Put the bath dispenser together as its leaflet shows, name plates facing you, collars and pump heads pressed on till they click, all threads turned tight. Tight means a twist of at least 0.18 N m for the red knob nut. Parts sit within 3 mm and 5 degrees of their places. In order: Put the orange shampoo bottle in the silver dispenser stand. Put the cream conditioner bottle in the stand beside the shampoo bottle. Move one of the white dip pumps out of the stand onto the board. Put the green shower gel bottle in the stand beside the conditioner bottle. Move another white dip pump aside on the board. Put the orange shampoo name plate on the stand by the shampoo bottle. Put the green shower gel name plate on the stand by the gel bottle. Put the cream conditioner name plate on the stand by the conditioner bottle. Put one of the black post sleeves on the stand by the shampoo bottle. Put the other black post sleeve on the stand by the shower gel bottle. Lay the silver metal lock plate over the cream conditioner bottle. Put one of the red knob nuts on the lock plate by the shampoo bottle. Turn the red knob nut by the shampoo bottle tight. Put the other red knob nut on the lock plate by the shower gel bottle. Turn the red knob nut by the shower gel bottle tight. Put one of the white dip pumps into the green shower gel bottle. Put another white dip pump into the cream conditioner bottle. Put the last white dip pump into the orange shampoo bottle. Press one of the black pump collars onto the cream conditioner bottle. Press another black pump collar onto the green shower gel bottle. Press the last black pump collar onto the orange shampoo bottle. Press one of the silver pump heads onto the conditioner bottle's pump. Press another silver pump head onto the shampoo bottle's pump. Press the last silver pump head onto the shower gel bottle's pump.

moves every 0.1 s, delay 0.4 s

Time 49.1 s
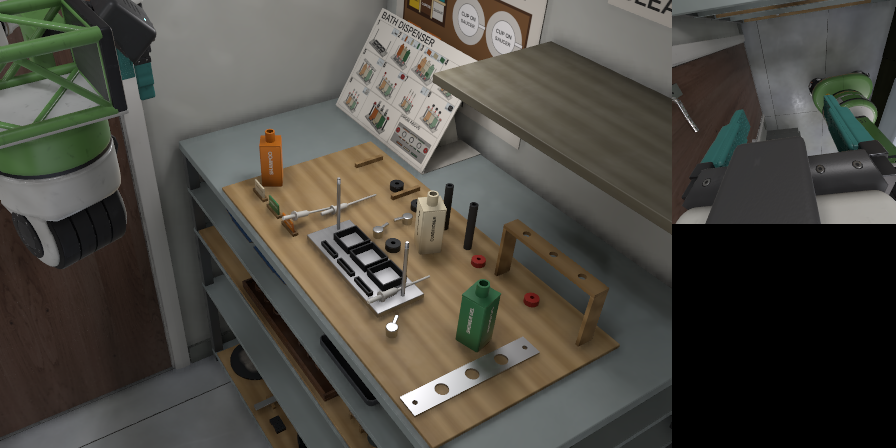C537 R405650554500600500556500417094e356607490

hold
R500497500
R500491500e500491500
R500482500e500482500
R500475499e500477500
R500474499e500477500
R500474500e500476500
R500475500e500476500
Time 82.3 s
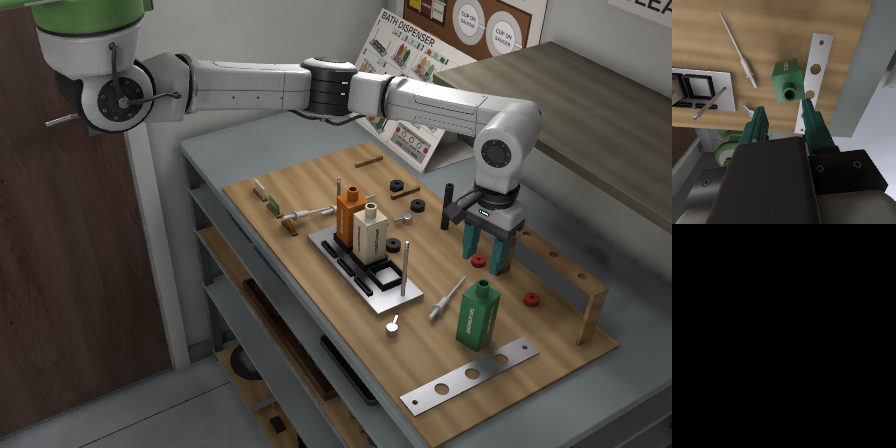C537 R565688467499600500572501431044e498631517

hold
R500506501500501500500
R499514501
R499520501
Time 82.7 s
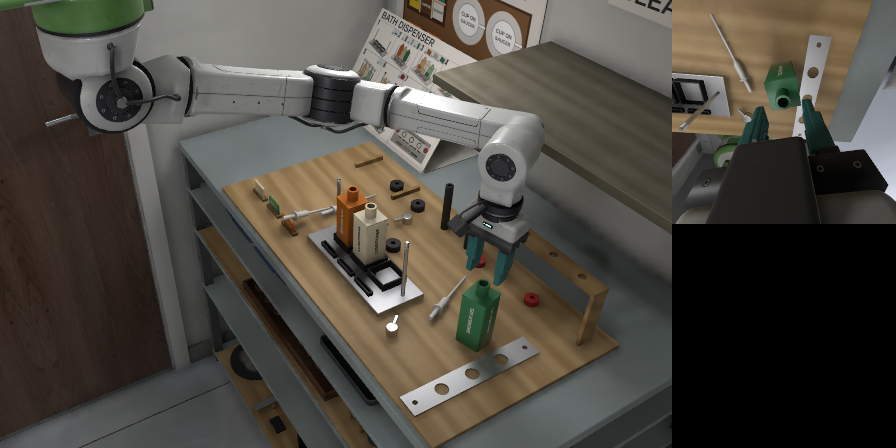C537 R566692466500600501572501431044e499633514

R500521501
R500518500e498506499
R500513500
R499507500
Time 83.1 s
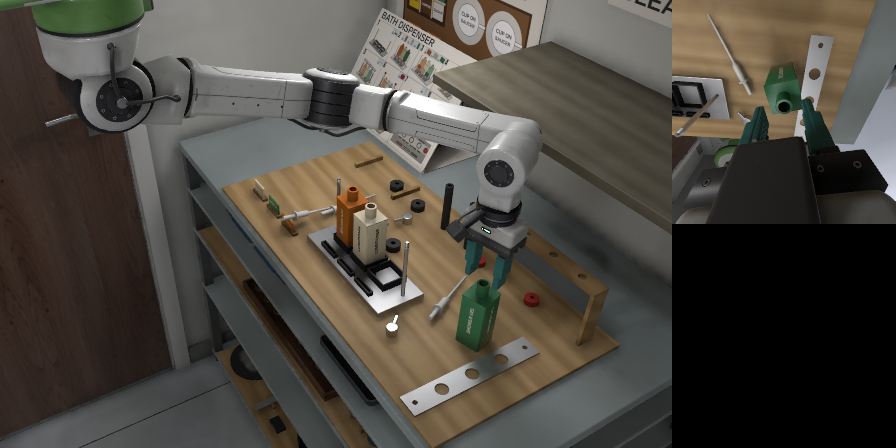C537 R566696467500600501571501430044e498635514

hold
hold
R500499500500501500467
hold
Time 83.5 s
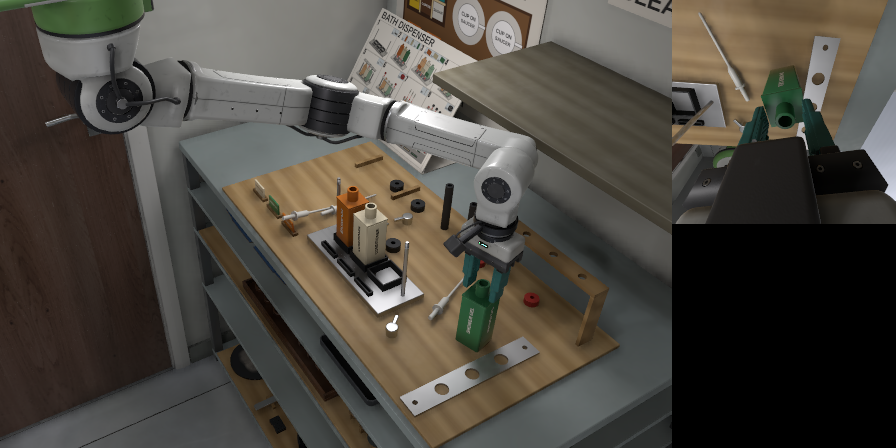C537 R566703467500600501571501430044e498638513

hold
hold
hold
R500500500
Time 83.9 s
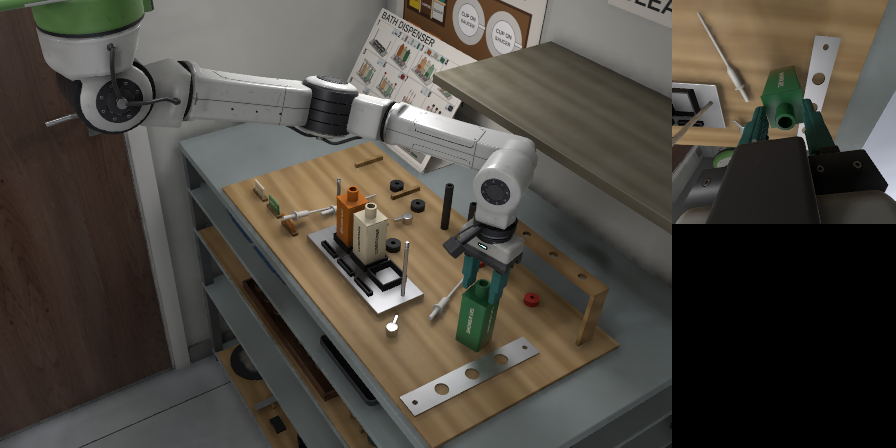C537 R566703467500600501571501429044e498638513

hold
hold
hold
hold
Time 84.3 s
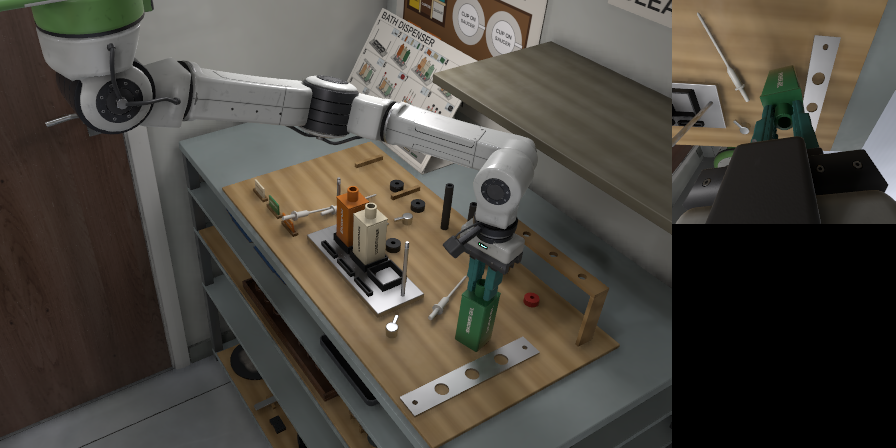C537 R566703467500600501571501429022e498638513

R500494500
R500487500
R500476500
R500466500
R500456500499502500500e504477506
R500449500500503500500e504473506
R499446500500504500500e505472504
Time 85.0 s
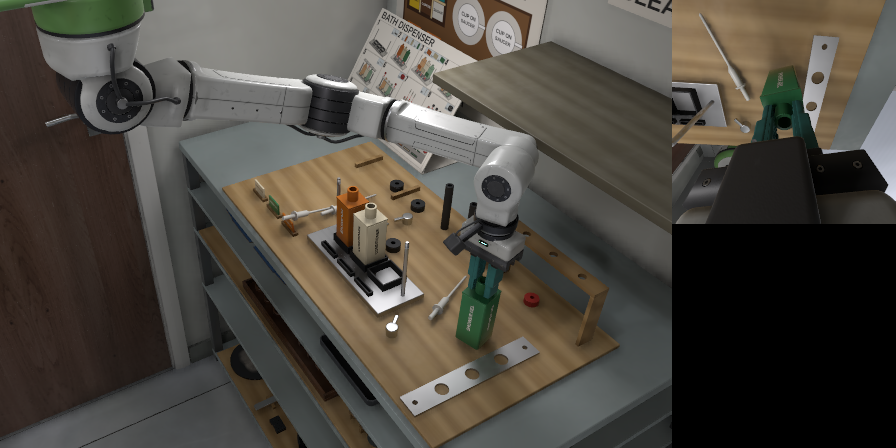C537 R566701467500600501571500429022e498637513

R498446500500504500500e505471503
R494447505500505500500
R488451511500505500500
R479461521500504500500e487478525
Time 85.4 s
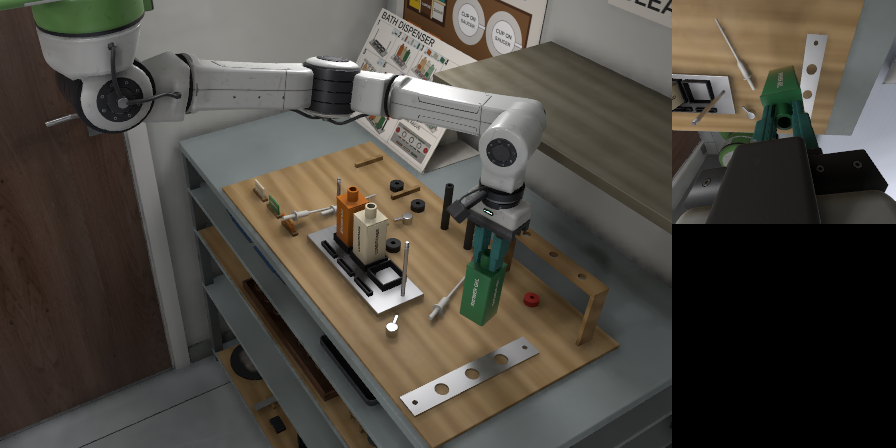C537 R566683467500600500569500428022e499628516

R470473530500504501500e478476536
R463486536500504501500e470476542
R461495537500504501500e465486542
R461498538500504501500
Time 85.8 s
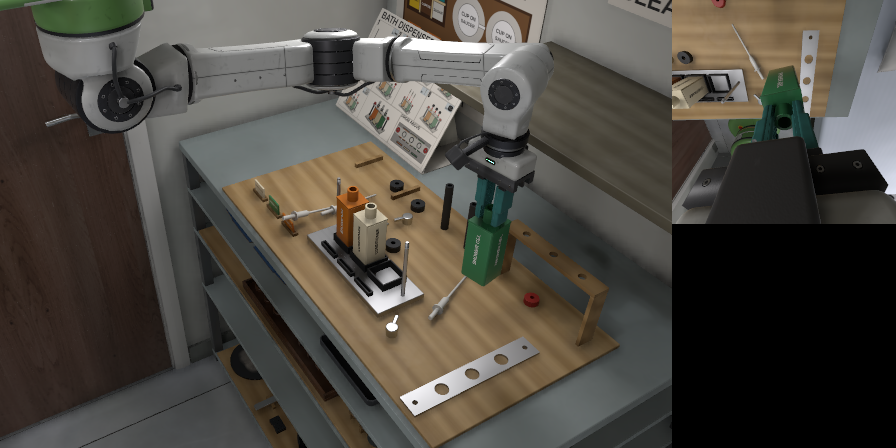C537 R563662469500600500564500423022e499618519

R460503538500505501500
R461508537500505501500
R464516535500504501500e459513529
R472529528500504500500e463516523
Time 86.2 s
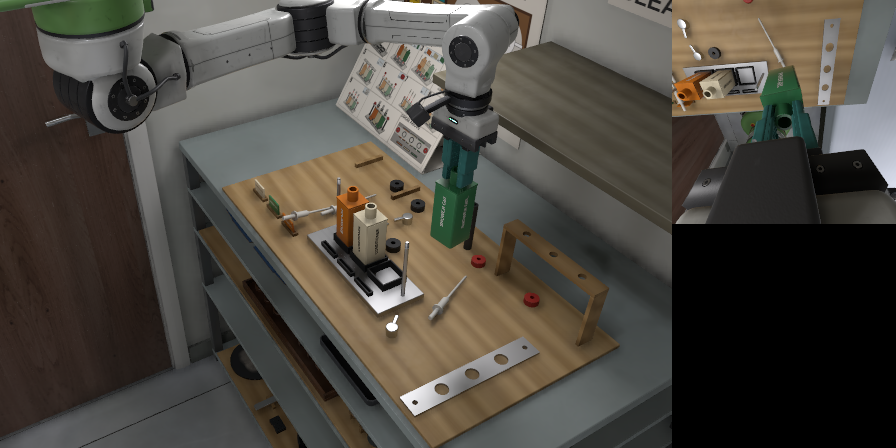C537 R549654483501600501559500419022e488609536

R480541519500504500500e473521514
R489550510500504501500
R495551504500504501500
R499548501500504500500
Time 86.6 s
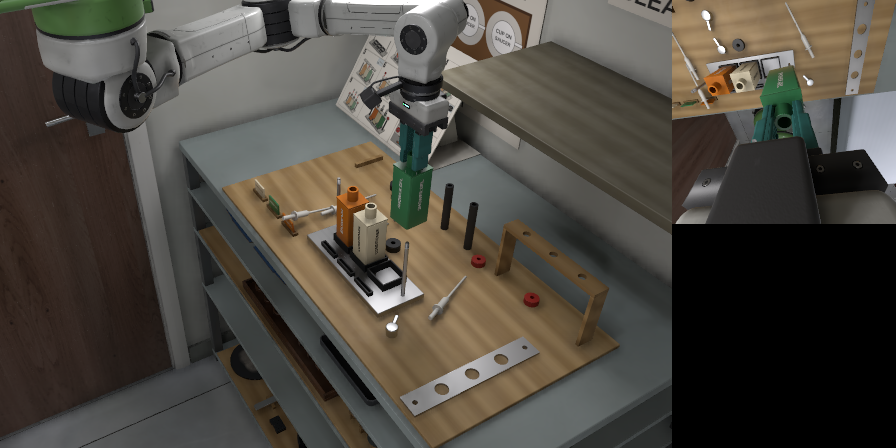C537 R533657498500600501554501416022e471613550

R500541500500503499500e496520497
R500531500
R499521500
R499511500
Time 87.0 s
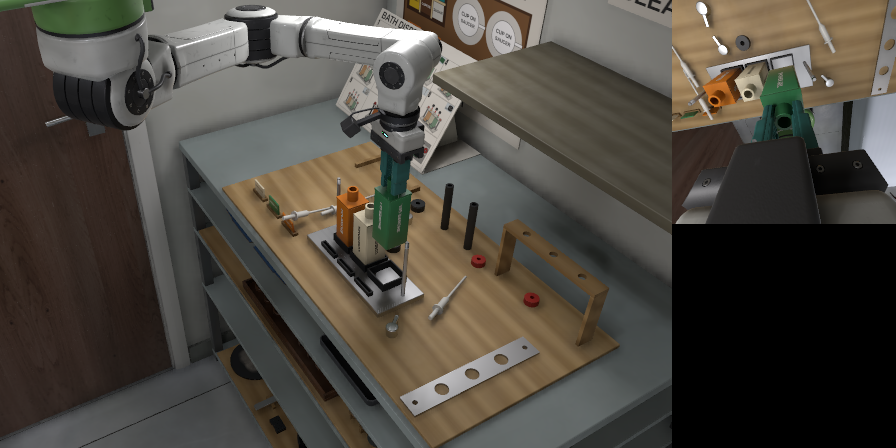C537 R528677504499600500549501413022e463624553

R500503500
hold
hold
hold
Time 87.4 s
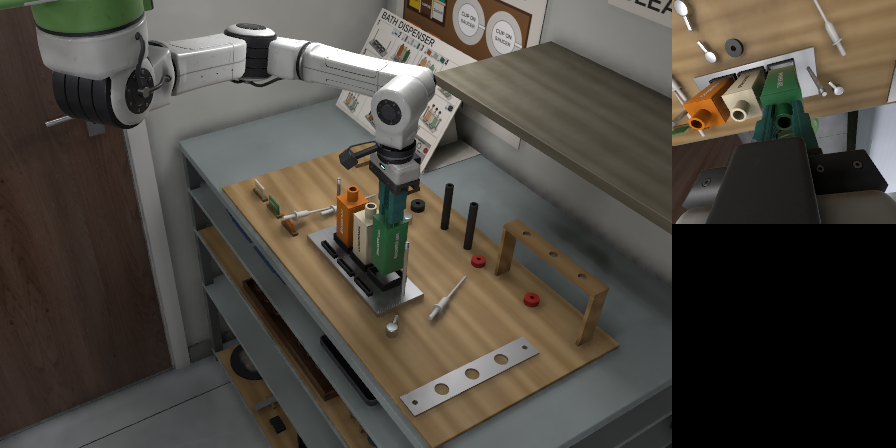C537 R528691504500600500546500411022e461631552

hold
R498502495506501499500
R497505491510501498500
R497507492508500498500
R499506497
R499504498
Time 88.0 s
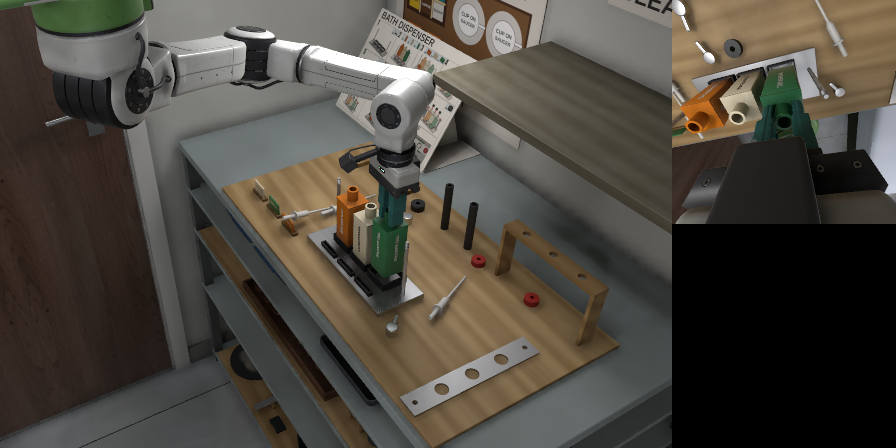C537 R528692504500600500546500411022e461632552

R499502497
R499504499498500501500
R500508503496500502500
R501511506493500502500
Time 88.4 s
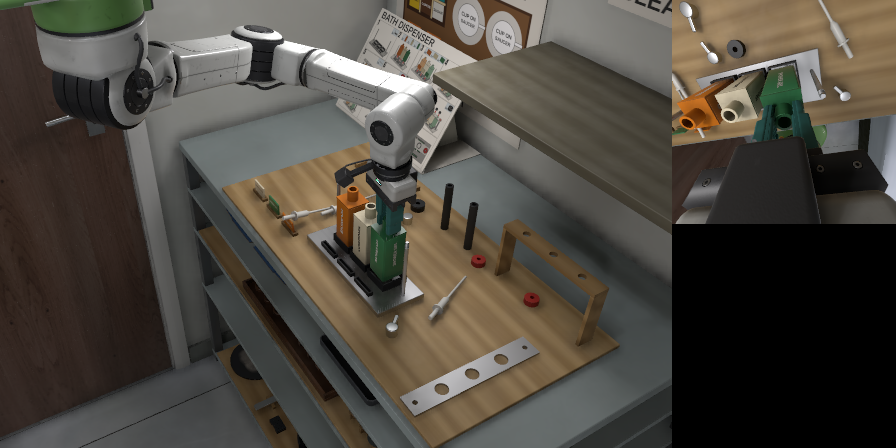C537 R527695501502599510546508412022e464631551

R501510507492500502500
R501506505
hold
hold
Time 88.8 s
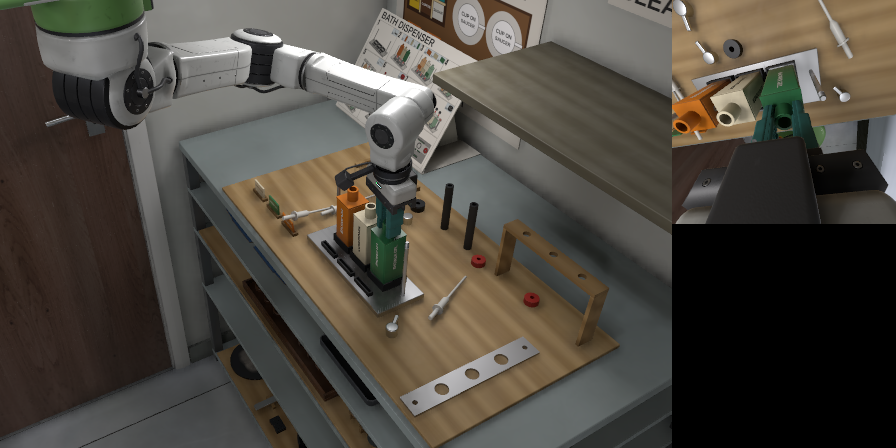C537 R527697501502600508546506412022e463633550

R500500500500500500514
hold
hold
hold
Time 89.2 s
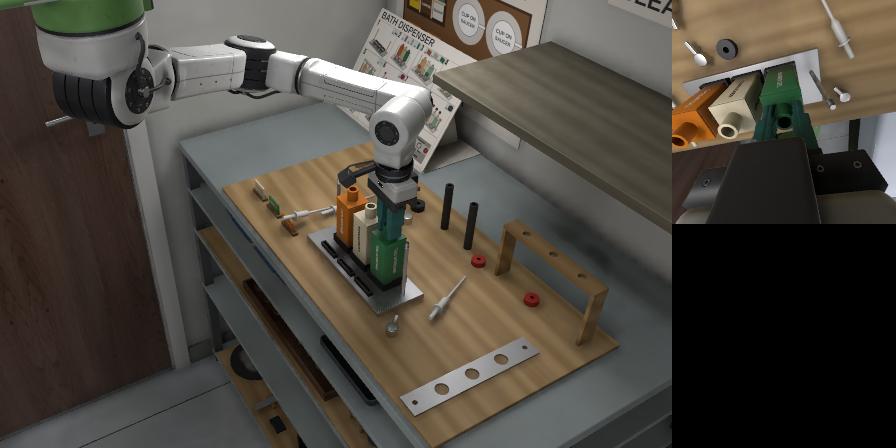C537 R527699503500600501546501411022e460636551

hold
hold
hold
hold
R500495500
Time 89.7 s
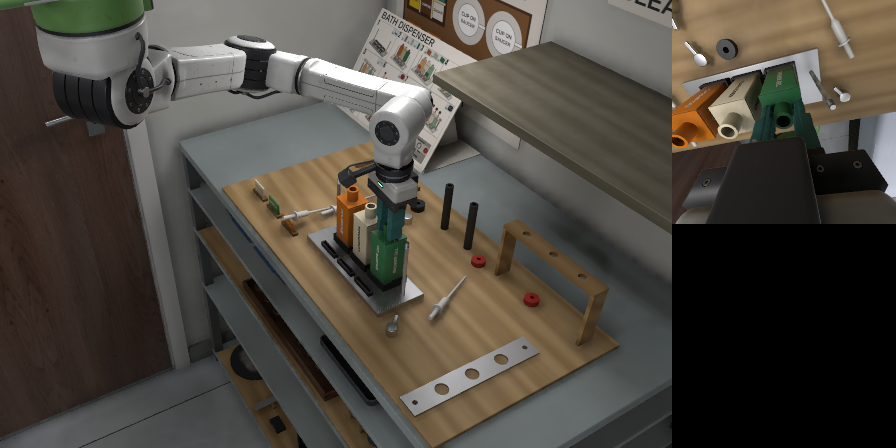C537 R527700503500600501546501411030e460636551

R500491500
R500486500e502489503
R499483501
R493478506
R486477515499499501500
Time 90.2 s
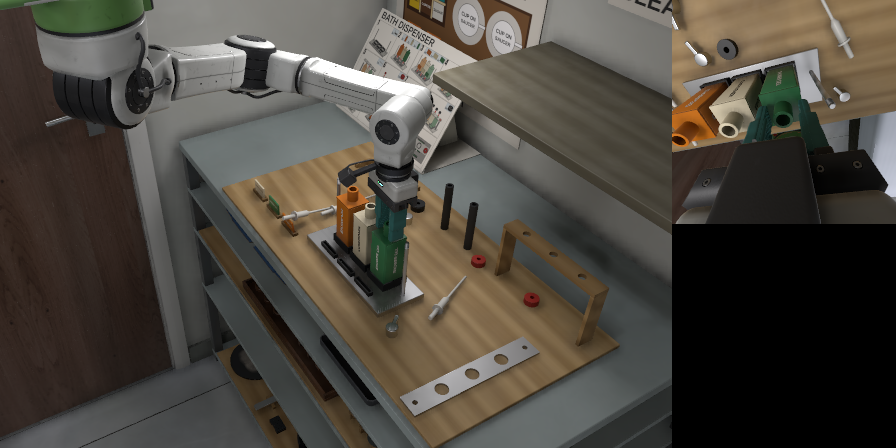C537 R527698503500600501546501411036e460636551

R475483527498498503500
R467490537498496504500
R463495541497495505500e455495516
R463498541497496505500e456495513
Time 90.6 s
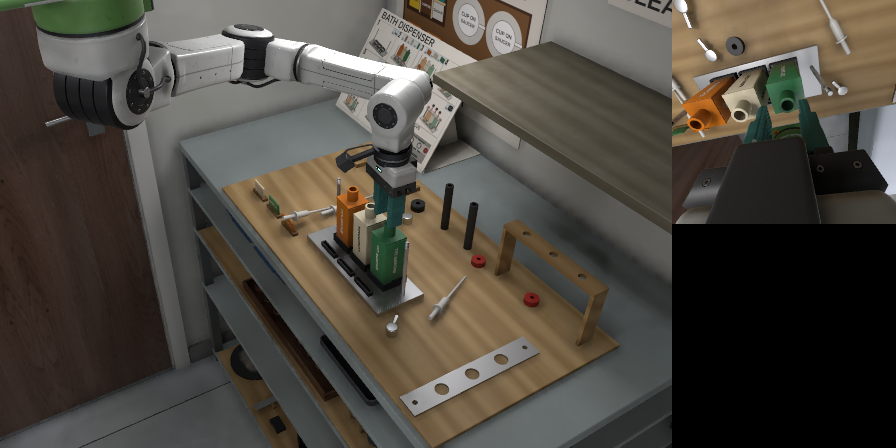C537 R525691505500600501546501411036e460631553

R463499541497496505500e456497510
R462499541497496505500e455497508
R462499542498495504500e457496505
R463501541498495504500e459497503
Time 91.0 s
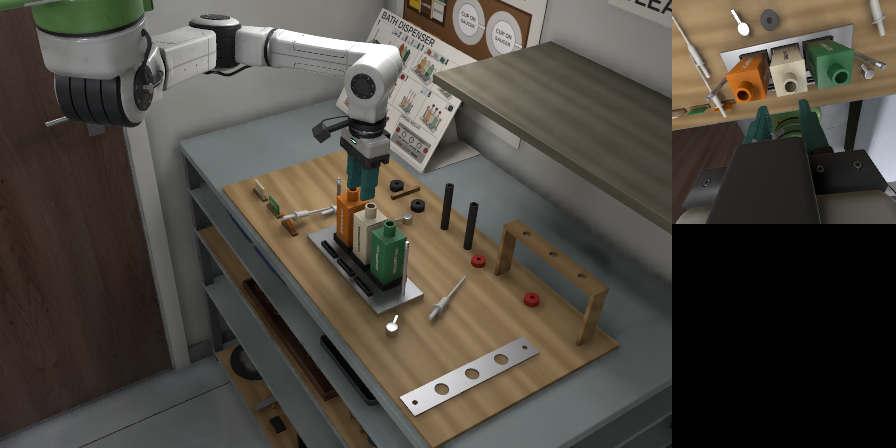C537 R512687520494600497551500414036e444629559

R465509539497495505500e465501500
R468519535497496505500e470506498
R475534526497496504500e481515495
R484545516497496504500e491521494
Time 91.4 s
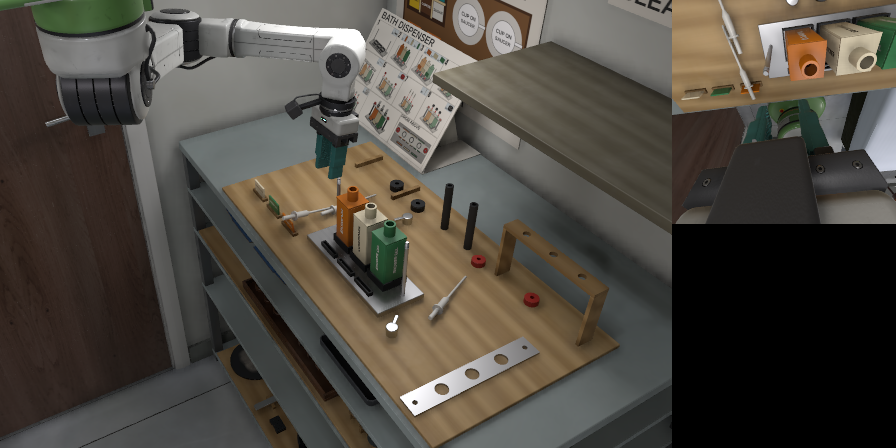C537 R496687538489599492557500418036e425628563

R492547507497496504500e501522494
R497542501498497503500
R500532500
R500523500
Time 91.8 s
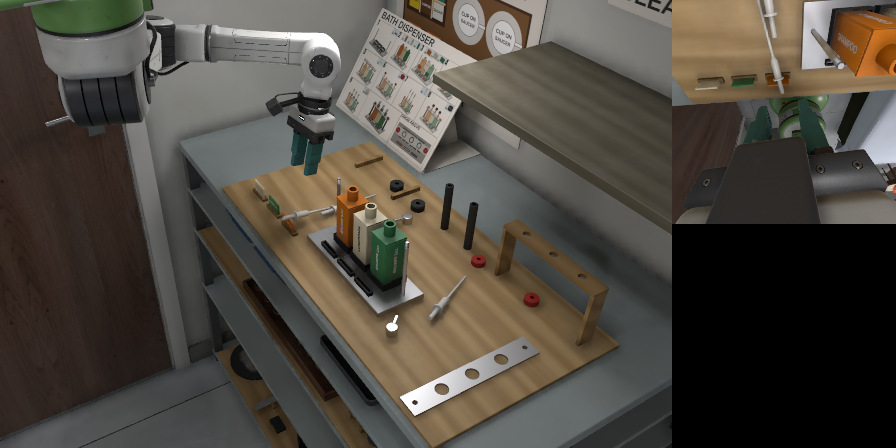C537 R484697551483598487562500421036e412630562

R500512500
hold
hold
hold
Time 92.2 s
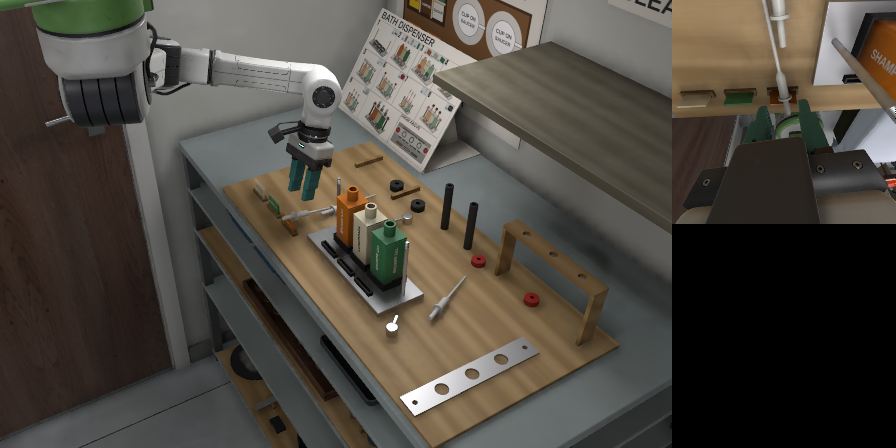C537 R483713552480597483565500424036e414639560

hold
R500507500500499500500
R500514500
R500520499
R500521500
R500519500
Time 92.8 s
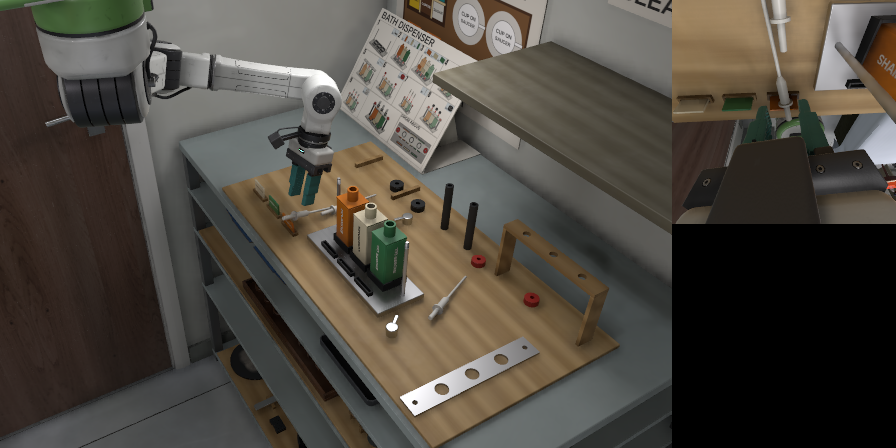C537 R483715552480597484564500424036e414641559

R500514500
R500507500
hold
hold
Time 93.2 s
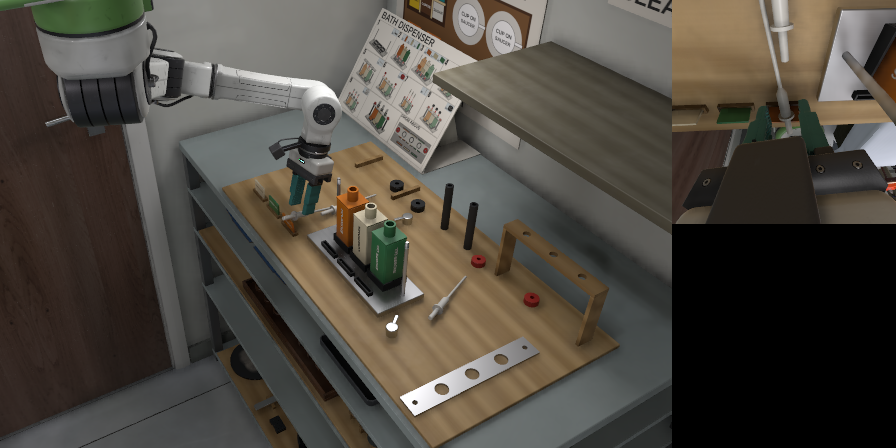C537 R483723552481597483565500424036e415645558

R499499500500499500471
hold
R500500500500500500500
hold
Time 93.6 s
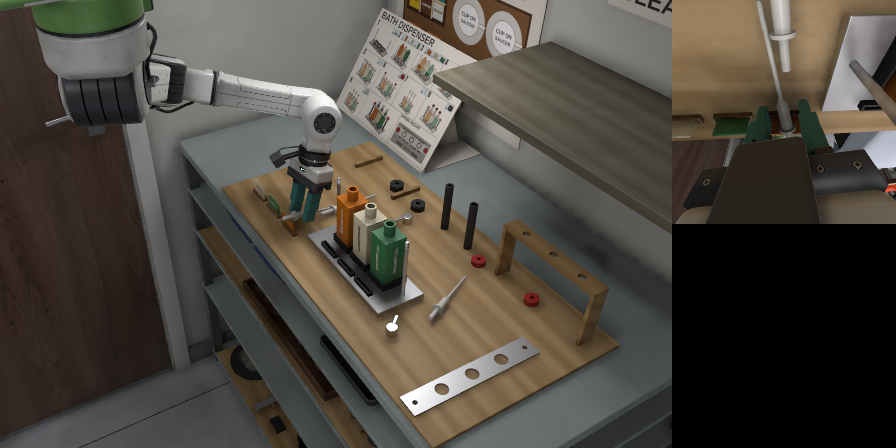C537 R483727552481597483565500424036e415647557

hold
hold
hold
hold
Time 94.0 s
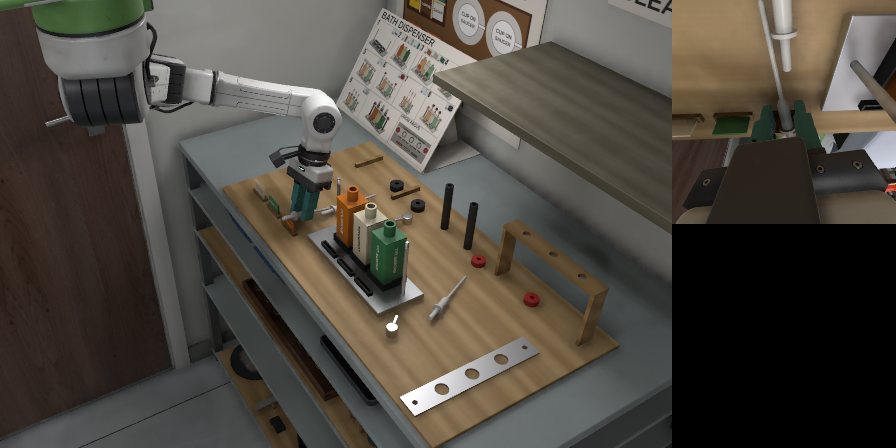C537 R483727552481597483565500424022e415647557

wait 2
R500493500e500494503
R500488501e499491504
R501486510501496499500
R502489520502492498500
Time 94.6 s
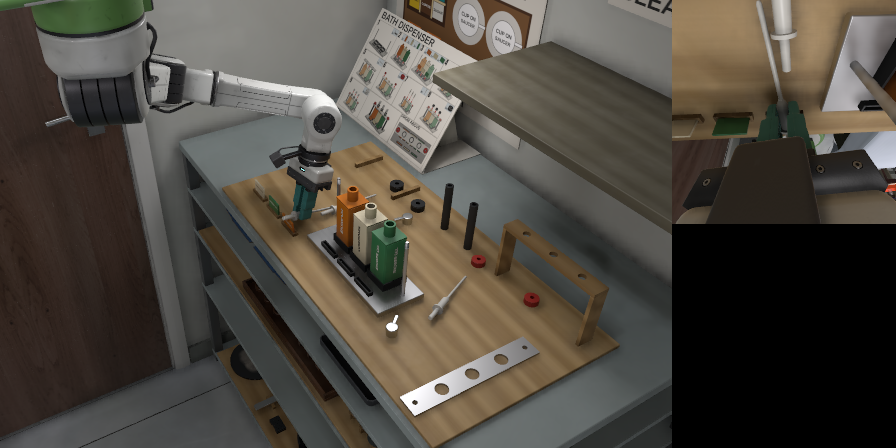C537 R483727552481597483565500424013e415647557

R503495529503487497500
R505501534504484496500
R505504537505482496500
R505506538506481496500
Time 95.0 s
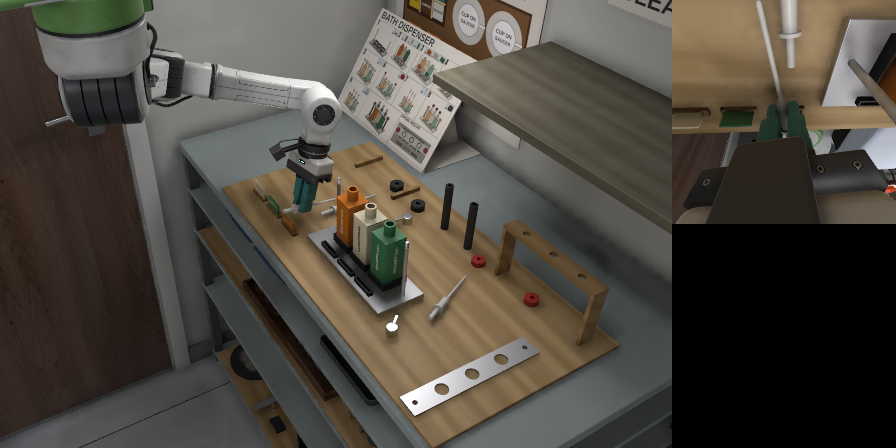C537 R483722555482597484568500427013e415644558

R504507537507482496500e501500500
R504509535507483497500e503500500
R503511527505487498500e505503499
R502513518503491498500e505506498
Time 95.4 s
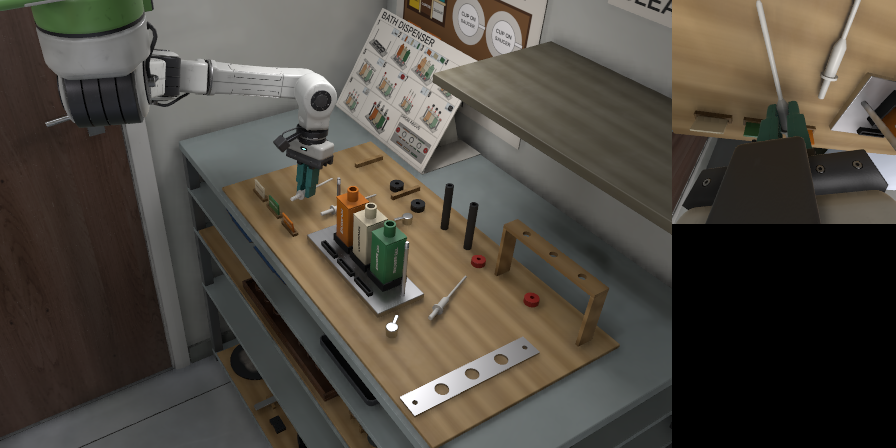C537 R485723569491599486583500445013e413645558

R501509509
hold
hold
hold
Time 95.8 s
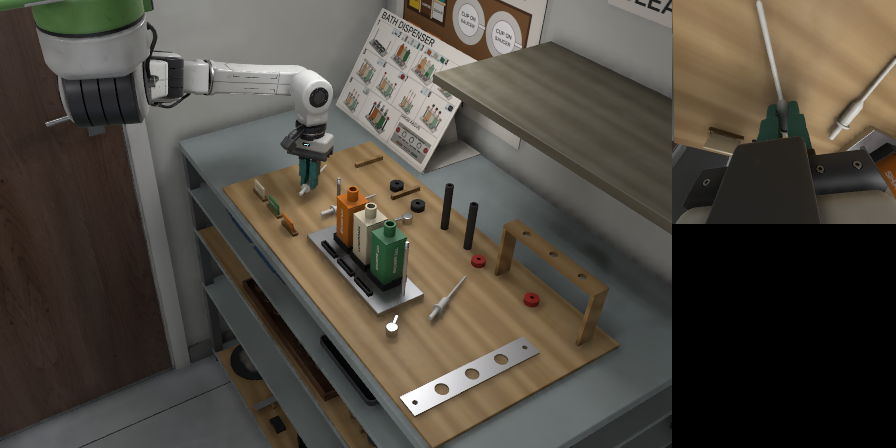C537 R487727582497600492594500465013e415645557

R499501500
R499503500
R499506499
R500508499
R500506500
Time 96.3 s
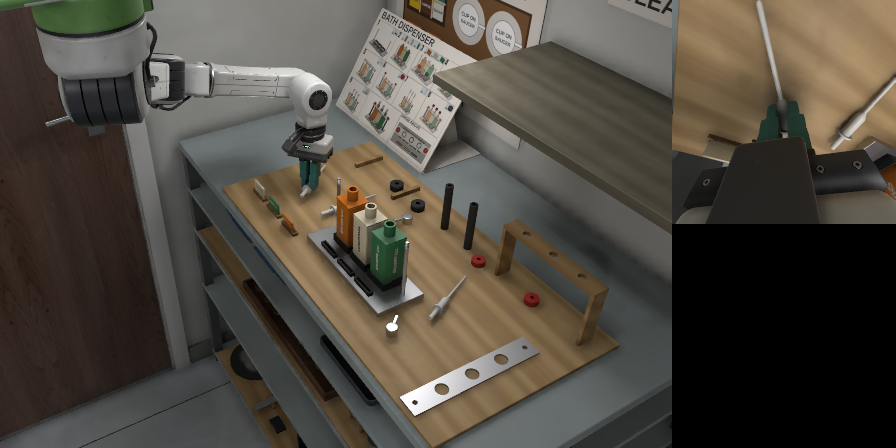C537 R487729584498600493594500467013e416646557

hold
hold
R500500500500500500515
hold
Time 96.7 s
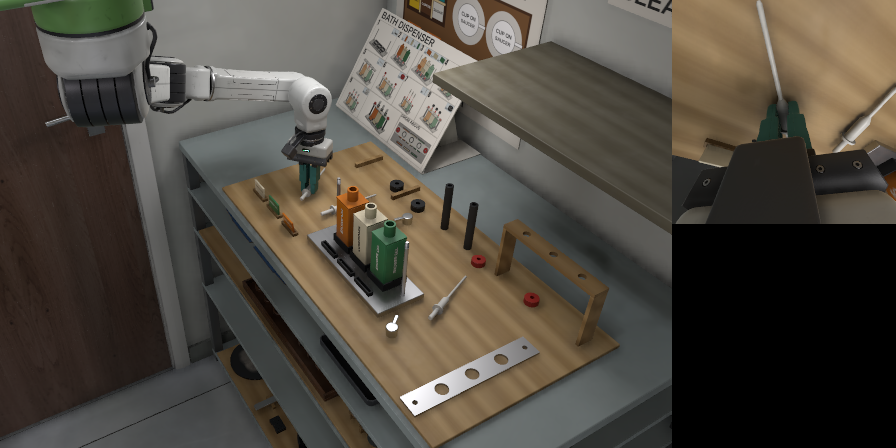C537 R487732584498600493594500467013e416648556

hold
hold
hold
hold
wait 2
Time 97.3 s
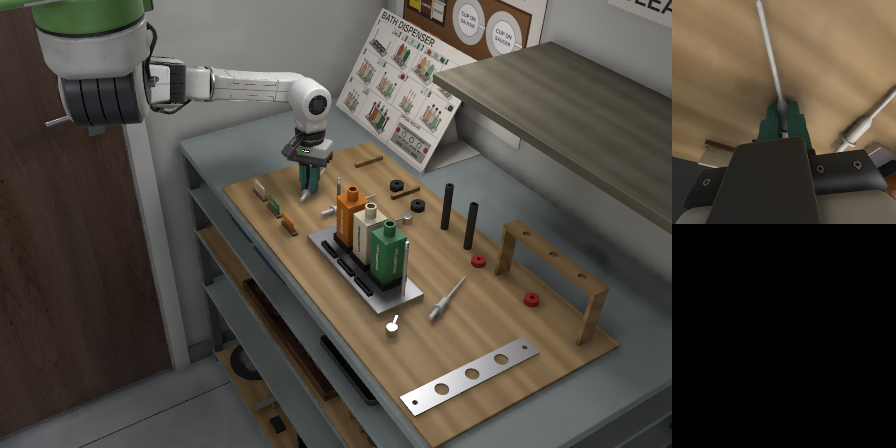C537 R487732584498600493594500467017e416648556

R500489499
R499479497501501500540
R495475489504505499500
R492477477507512497500
R488481465511519494500e460488499
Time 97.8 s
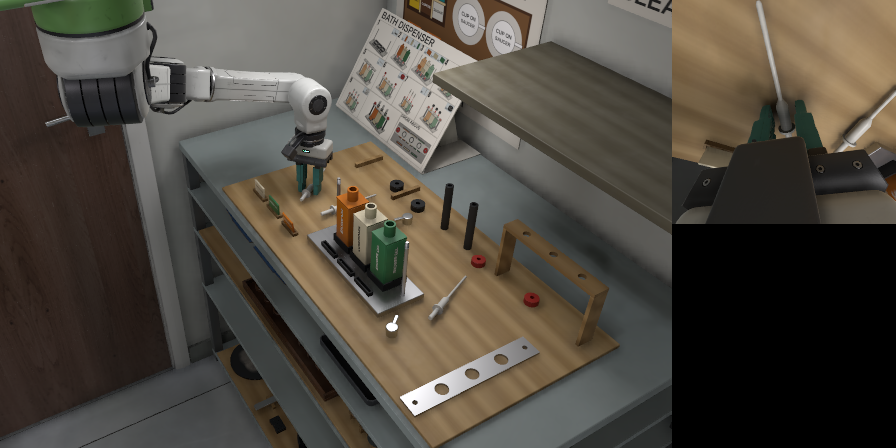C537 R487732584498600493594500467028e416648556

R487485458514525492500
R486487454514527490500
R488487454513527489500
R489489456511525489500
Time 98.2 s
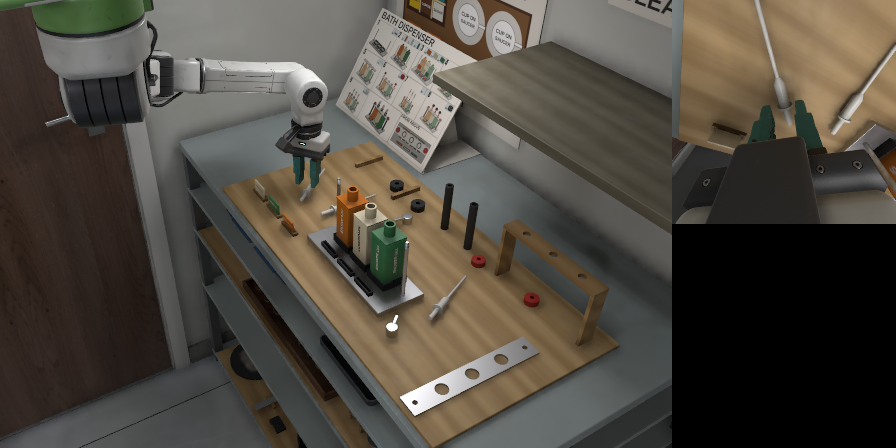C537 R485723579500600499591500459028e408644557

R490492460508522489500
R493500471505515492500
R496506482502508496500
R499507491
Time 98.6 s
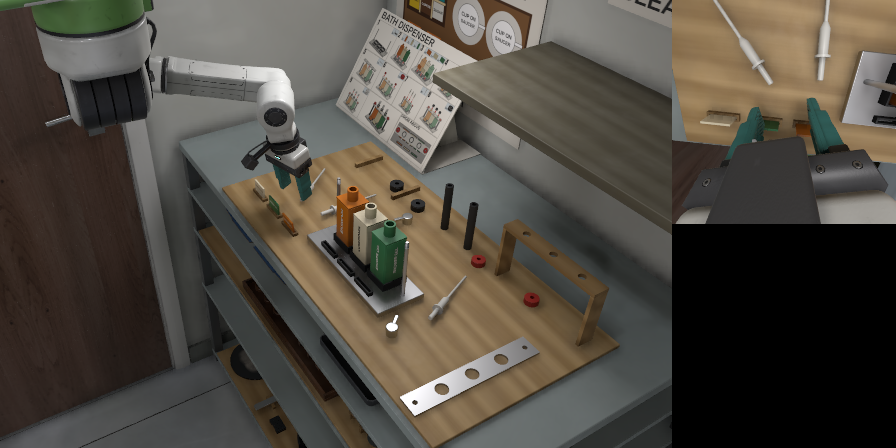C537 R479717561517597517570500428060e389641554

hold
hold
hold
R499507500e501501500
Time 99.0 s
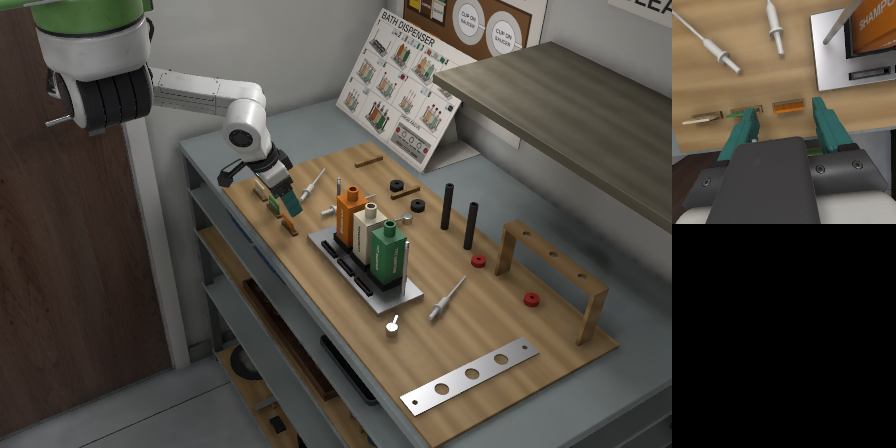C537 R476716548532593520552500414068e378641548

R499514501e501504499
R499520501e502508497
R500521500
R500518499
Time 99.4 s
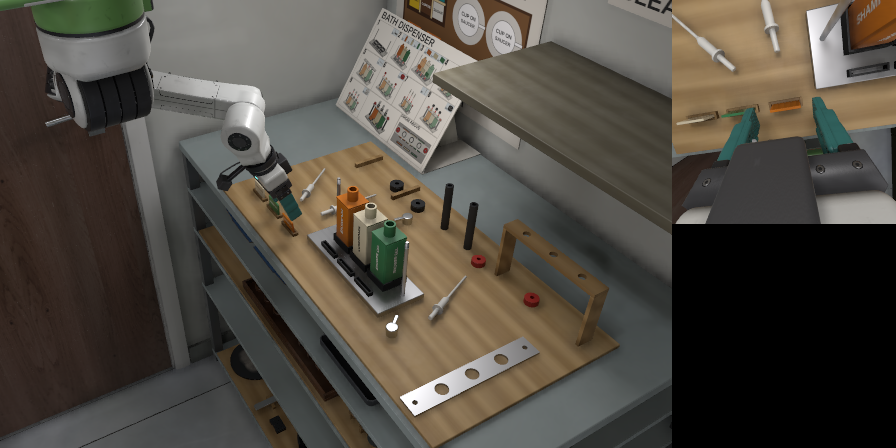C537 R476717548532593519551500414068e378642548

R500513500
R499507500
hold
hold
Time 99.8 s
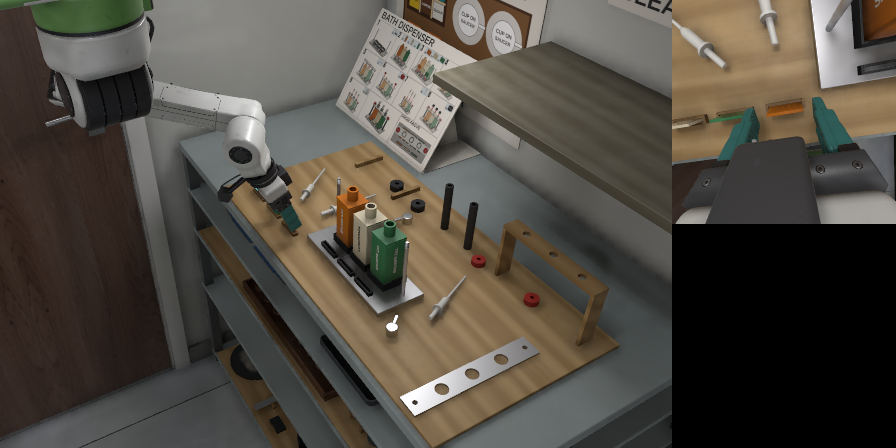C537 R476726548532593519551500414068e379645547

R500500500500500500467
hold
hold
hold
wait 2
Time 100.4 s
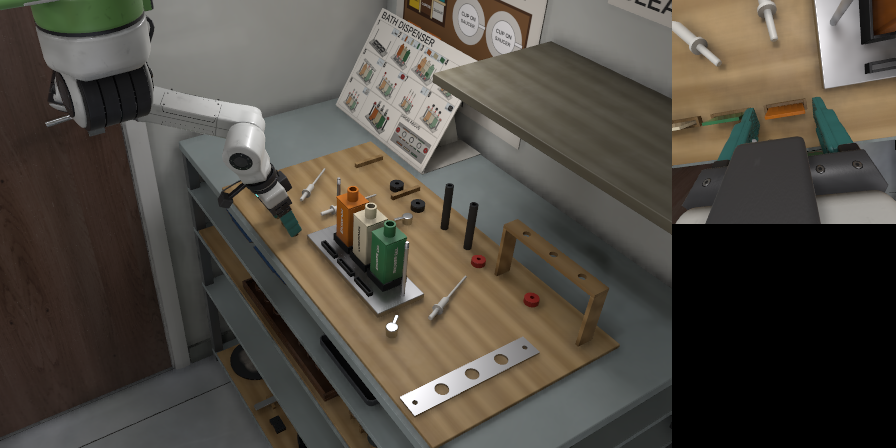C537 R476728548532593519551500414068e379647546

R500499500
hold
hold
hold
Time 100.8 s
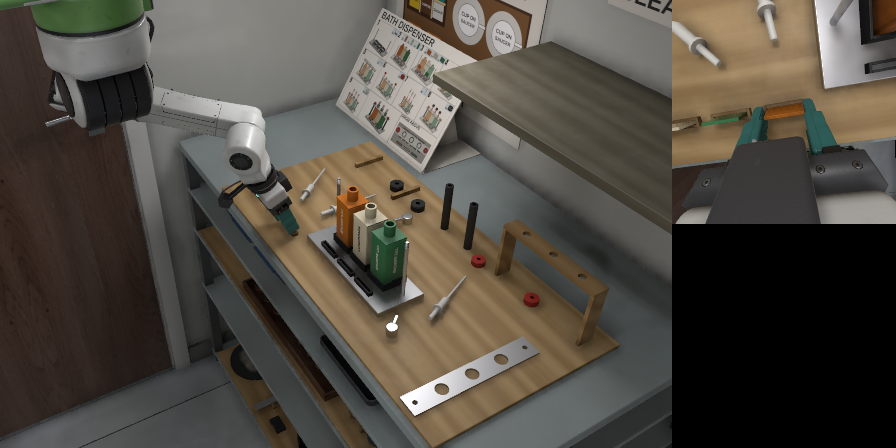C537 R476728548532593519551500414046e379647546

R500493500
R501486499
R506483494
R513483487499500501500
R522485479499500503500
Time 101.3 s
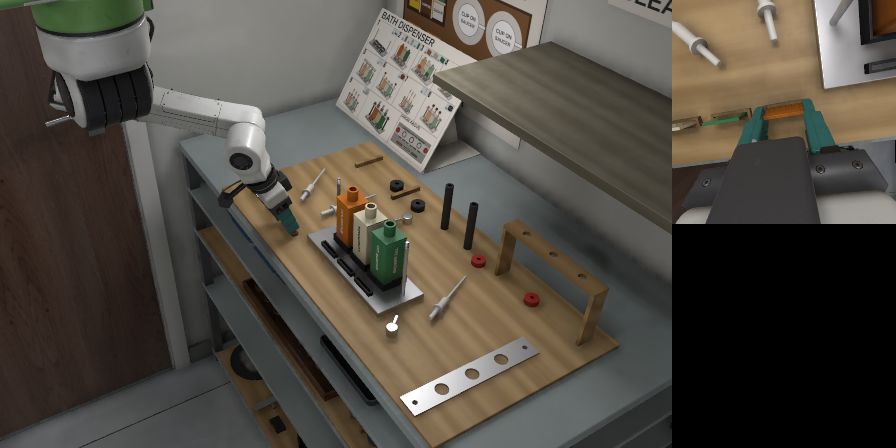C537 R476728548532593519551500414045e379647546

R529488472498500504500
R533490468497499505500e547511513
R533491469497499504500
R530494472498500504500
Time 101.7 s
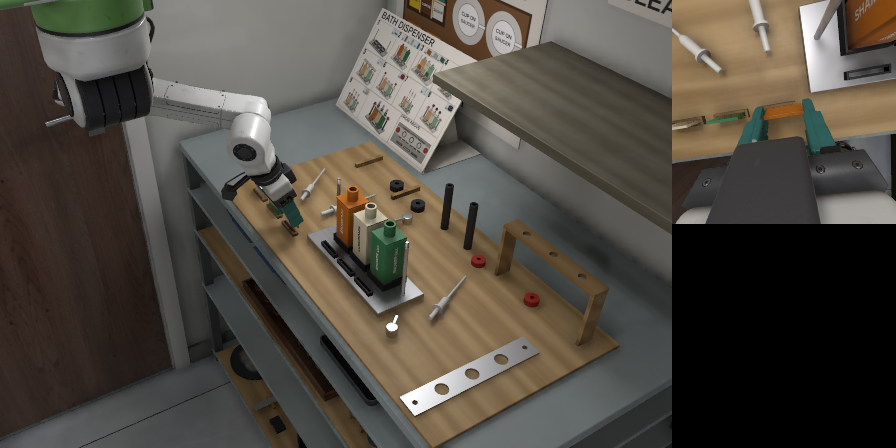C537 R479721544531593518551500414045e381645548

R525498476498500503500
R517503483
R510507489499500501500
R505506495
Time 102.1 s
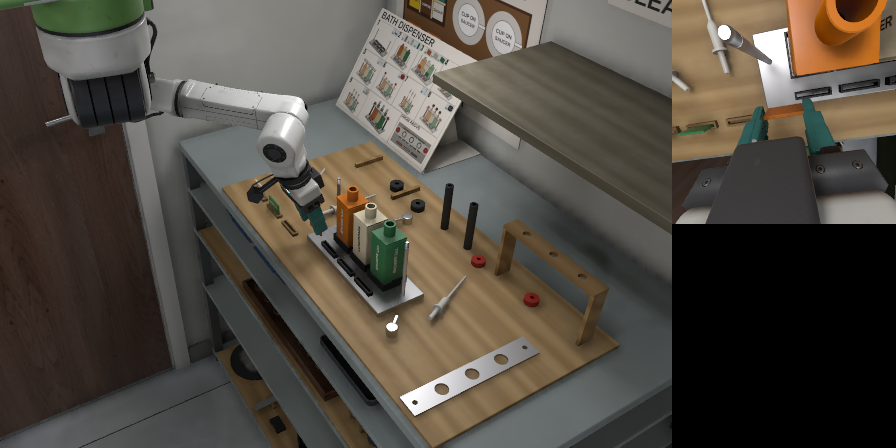C537 R493717532525596515552500415045e399650553

hold
hold
hold
R499505500504500494500
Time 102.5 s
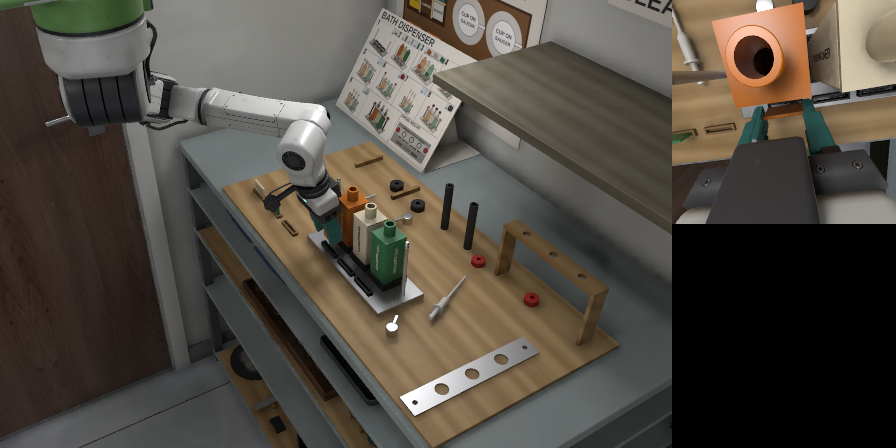C537 R499719525522597513552500415045e411654553

R499509500507500488500
R499508499506500490500
hold
R499502499
R498501499499500502500
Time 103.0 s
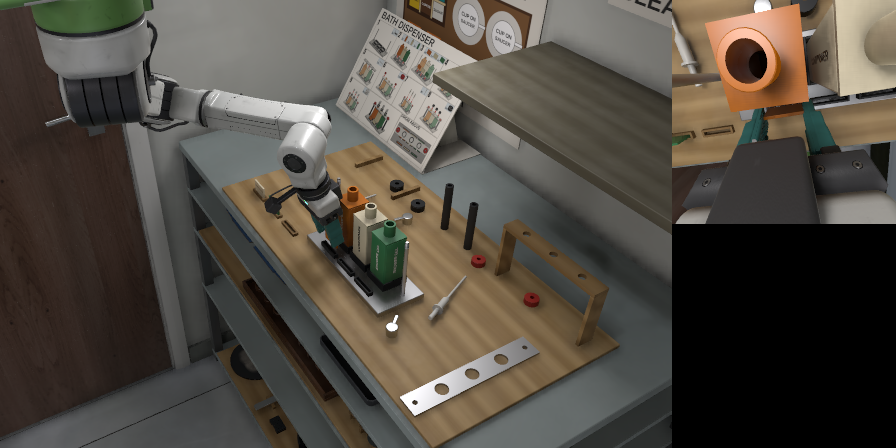C537 R499720525525596515552500415045e410655552

R500502500496500507500
R502503502493500511500e521493508
R502505502495500509500
R501508501
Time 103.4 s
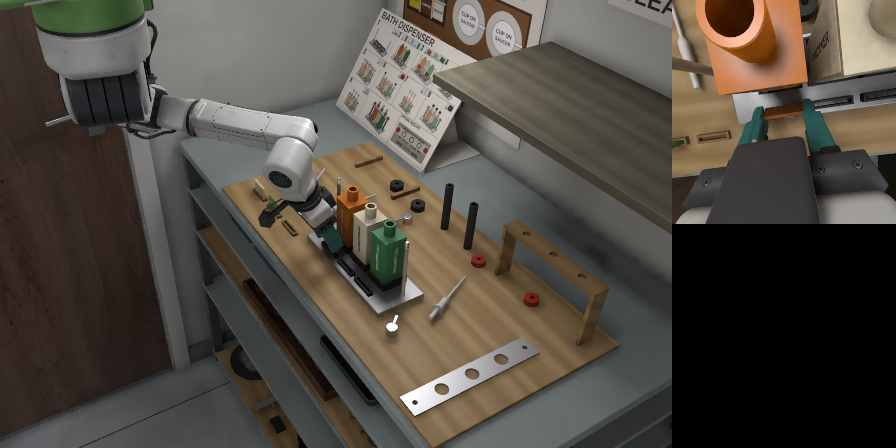C537 R499722525533592520552500415045e406657550

hold
hold
R500501501
R500494501
